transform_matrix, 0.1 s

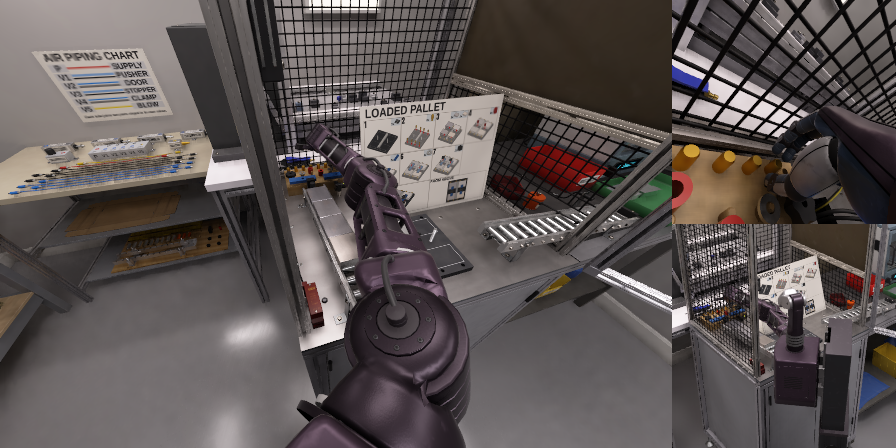R 475 -720 54, 6 -27 -96, 19 -94 27, 20, tips 13 23 104, 20 56 106, 6 56 105, -9 34 55, -18 33 50. Base. Head -60 43. Camera 92 -76 449, 36 -63 -68, -87 -50 0
matrix: 0.980 0.191 0.056 0.475 0.199 -0.943 -0.267 -0.720 0.001 0.273 -0.962 0.054; gripper: 0.020; thumb: 0.013 0.023 0.104; index: 0.020 0.056 0.106; middle: 0.006 0.056 0.105; ring: -0.009 0.034 0.055; little: -0.018 0.033 0.050
base: 0.000 0.000 0.000
head: -1.050 0.751

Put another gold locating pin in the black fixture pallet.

gripper: 0.010; thumb: 0.013 0.028 0.104; index: 0.019 0.050 0.105; middle: 0.006 0.052 0.105; little: -0.017 0.033 0.049
